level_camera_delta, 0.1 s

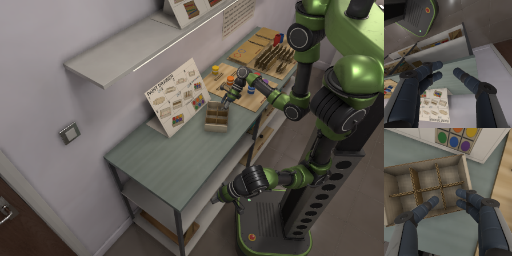R 168 1115 1209, -39 90 19, 25 -9 96, 32, tips 0 -26 146, 12 23 147, -12 23 146. L 102 986 533, -12 92 36, -90 5 -43, 20, tips 0 19 145, 12 -18 147, -12 -18 147. Base. Camera 2062, -1 74 68, 100 2 0

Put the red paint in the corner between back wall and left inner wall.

R539478549493524495526t500488500i500514500m500514500 L500500500500500500501t500501500i500500501m500500500 B500500500
